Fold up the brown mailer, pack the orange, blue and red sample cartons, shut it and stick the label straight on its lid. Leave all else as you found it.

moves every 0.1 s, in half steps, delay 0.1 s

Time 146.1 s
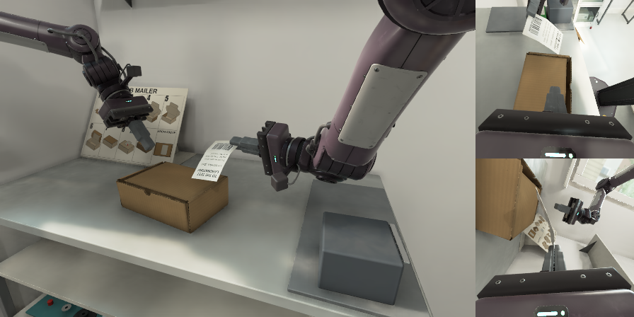C519 R490543397414500551479409464000e532482302 L449547400556576467449500414000e343473395

R413528542500498498500
R421528538
R452516522
hold
hold
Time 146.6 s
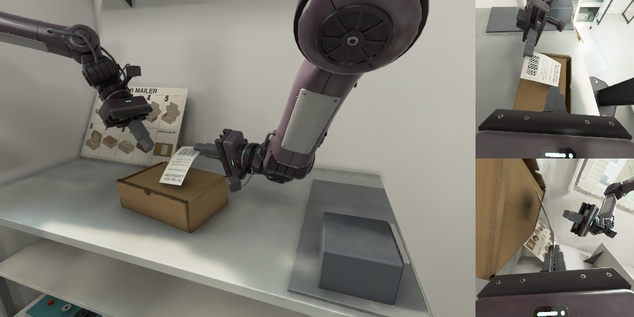C519 R474549405414500550479409464000e525488310 L449547400556576467449500414000e343473395

R501498496
R500498498
hold
hold
hold
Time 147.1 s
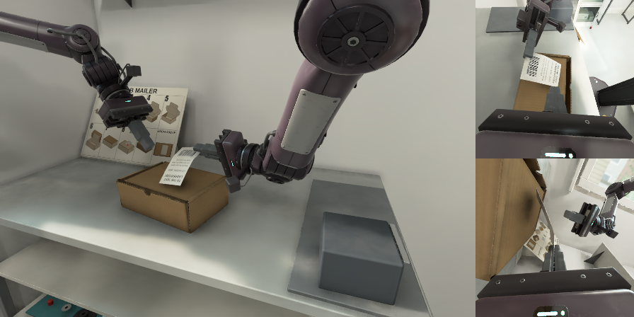C519 R475549405414500551478409464000e525488310 L449547400556576467449500414000e343473395

hold
R502514500
R504530501 L503504495
R503532503 L524528482
R501530506 L546554468
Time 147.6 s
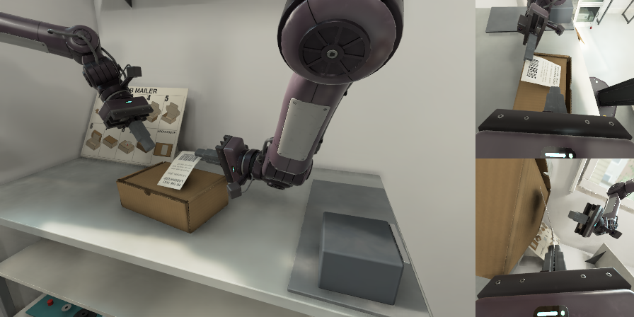C519 R476554406414500550478409464000e520491313 L451549398556576467449500414000e346475395

R503530505 L555564464
R505528505 L552560467
R502516501 L533548475
L514532488
L504526493
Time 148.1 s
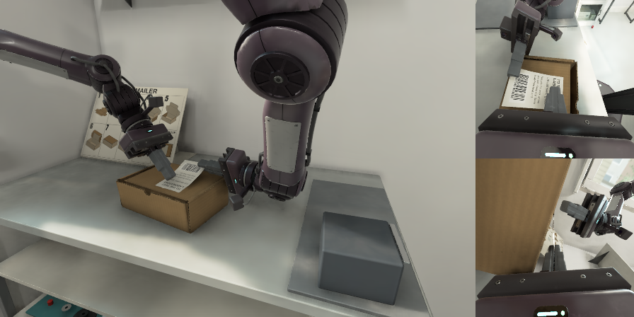C519 R477560407414500550479409464000e513495317 L462564391556576467449500414000e357483393

L505524495
L503516495
hold
hold
R496500501500500500514
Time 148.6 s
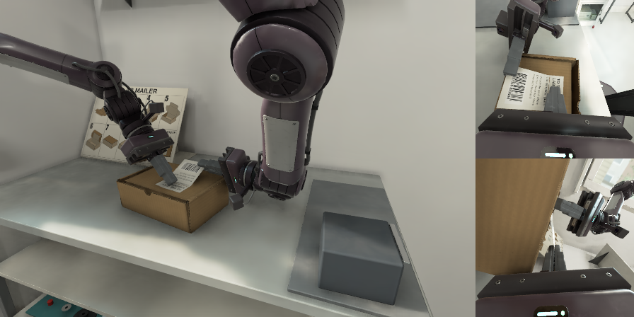C519 R477560407414501551478409464000e512495317 L463566391556576467449501414000e358484392

R496500499500500500508
R496498499
hold
hold
hold
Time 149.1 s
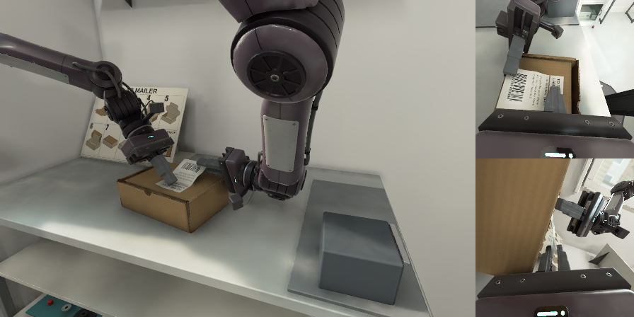C519 R476560407414501551478409464008e512495317 L463566391556576467449501414000e358484392

R507498494
R519498487
R533500482
R534498479
R538488477 L500504500
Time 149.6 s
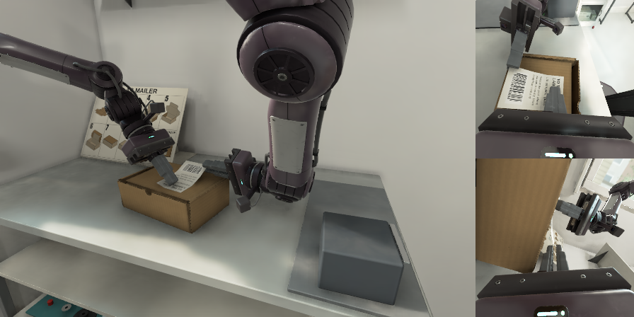C519 R483560403414501551478409464006e515494315 L463566391556576467449501414000e358484392

R552474469 L507486511
R556462458500500500511 L516478525
R551460447 L523488536e539484515
R541462439500500502527 L518508531
R533466432 L508520517
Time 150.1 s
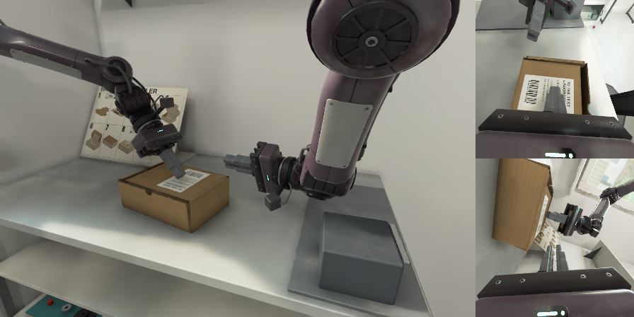C519 R497550390414500551478409464006e529486302 L468565399556576467449500414000e365482395

R528468427502500500540 L499518504
R526468428502498500537 L494512499
R520476446500498500500 L497502505
L502484516
R500498498 L511478530
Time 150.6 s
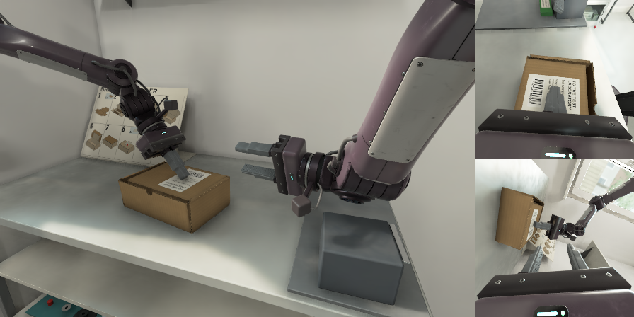C519 R502545377414501551478409464050e537478289 L469564400556576467449500414000e367482395

L520492538
L515510529
L507518513
L500516502
hold
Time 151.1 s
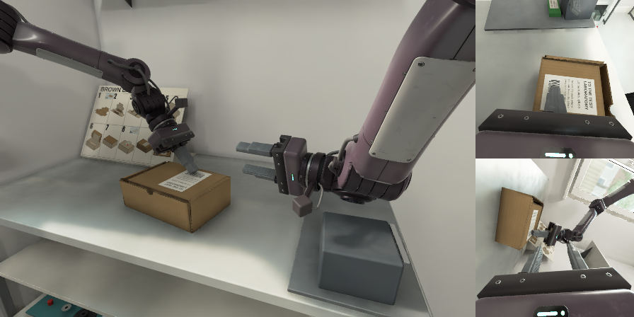C519 R502545377414500551478409464050e537478289 L473565407556576468449501414000e375480396

L493512498
hold
R498498500
L484492502
L467454510501500504500
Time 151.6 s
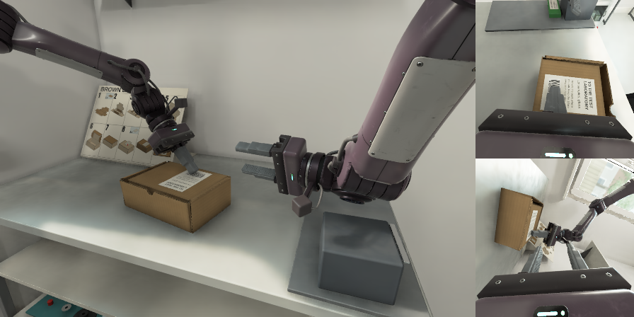C519 R502545377414500551478409464050e536478289 L472565407556576467449500414000e373480396

L448428517503500505518
L424434518504500509500
L412446519507500511534
L408454520507500513500
L410456520507500513537
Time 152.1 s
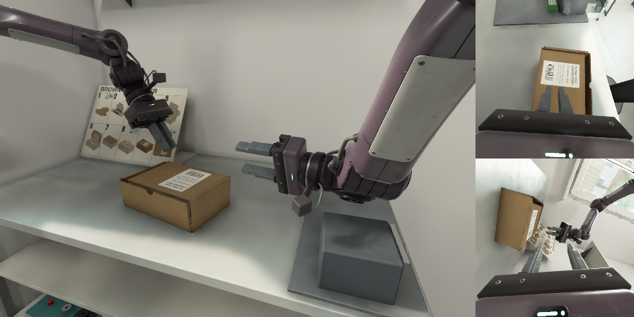C519 R502545377414500551478409464050e537478289 L450547414548583473450501414035e354471399

L410458520507502513500
L430468515504502509500e461466501
L466484506501500504500
hold
L500500498
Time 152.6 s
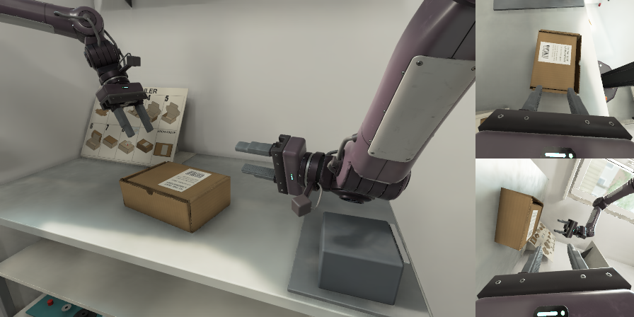C519 R502545377414500551478409464050e537478289 L438542417543586475449500414050e345465399

hold
hold
hold
hold
hold
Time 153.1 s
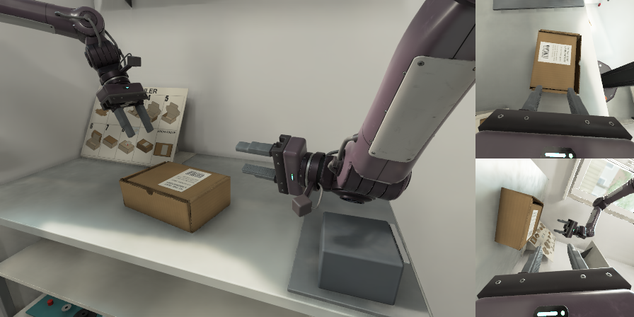C519 R502545377414500551478409464050e537478289 L438542417543586475449500414050e345465399

hold
hold
hold
hold
hold
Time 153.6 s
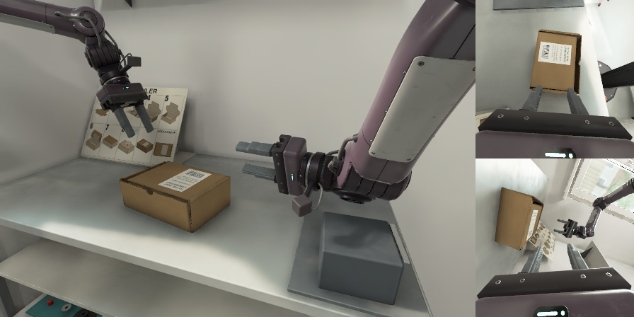C519 R502545377414500551478409464050e537478289 L439542417543586475449500414050e345465399

done
